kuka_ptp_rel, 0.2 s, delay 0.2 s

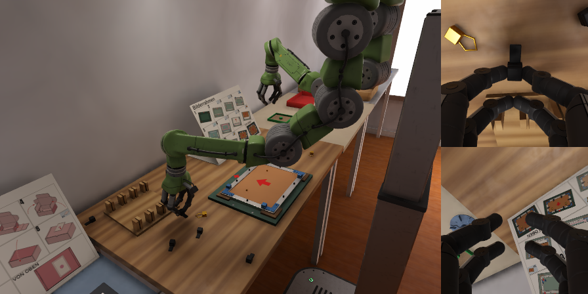R joints 15 -5 56 70 117 147 49, 517 -333 235, 12 -11 -99, 58 81 -2, 24, tips 18 -20 147, 18 20 147, -18 20 146, -18 -20 146. L joints 25 -6 40 60 150 107 22, 487 371 57, 12 -2 -99, 14 99 0, 11, tips 18 13 146, 18 -14 146, -18 -7 144, -18 6 144. Torso joints 840. Base. Camera -106 913 668, 54 -72 -44, -81 -58 -3

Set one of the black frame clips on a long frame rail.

R: PTP_REL {A1 -0.04, A2 0.08, A3 0.08, A4 0.02, A5 -0.35, A6 0.41, A7 -0.31}
R: GRIP(24.1)
L: PTP_REL {A1 -6.61, A2 -5.46, A3 2.53, A4 5.49, A5 -2.54, A6 2.97, A7 6.43}
L: GRIP(0.0)
L: SET_thumb({thumb_x 0.0, thumb_y 1.2, thumb_z 0.1})
L: SET_index({index_x 0.0, index_y -2.4, index_z 1.3})
L: SET_middle({middle_x 0.0, middle_y -3.0, middle_z 1.0})
L: SET_ring({ring_x 0.0, ring_y 1.4, ring_z 0.3})
SET_torso({t1 -1.3})
